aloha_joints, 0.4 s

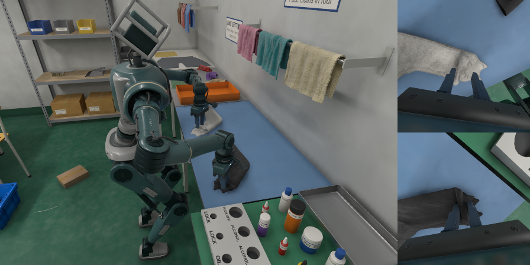R joints 82 94 -100 125 -104 75 -104, 315 -416 816, 6 -6 -100, -68 -74 1, 20. L joints 74 24 -85 121 77 -96 49, 319 36 844, 0 0 -100, -73 -68 0, 37. Torso joints 328. Base. Camera 56 -1054 1472, 20 83 -52, 97 -23 0
[1.294, 0.412, -1.482, 2.111, 1.342, -1.677, 0.858, 0.34, 1.440, 1.645, -1.737, 2.181, -1.824, 1.308, -1.819, 0.18, 0.328, 0.000, 0.000, 0.000]

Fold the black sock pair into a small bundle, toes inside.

[1.295, 0.410, -1.482, 2.109, 1.343, -1.678, 0.859, 0.34, 1.434, 1.645, -1.741, 2.180, -1.831, 1.303, -1.817, 0.13, 0.327, 0.000, 0.000, 0.000]
